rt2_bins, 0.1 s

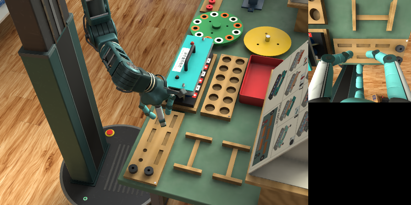R 317 -189 104, 13 -1 -99, -59 -81 -7, 38, tips 0 -28 152, 24 14 152, -24 14 152. Base. Camera 563 -1014 1114, -21 64 -74, 97 22 -8

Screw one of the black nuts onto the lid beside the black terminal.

0 122 111 123 129 131 128 188 128 128 128 128 128 128 128 128 128 128 128 128
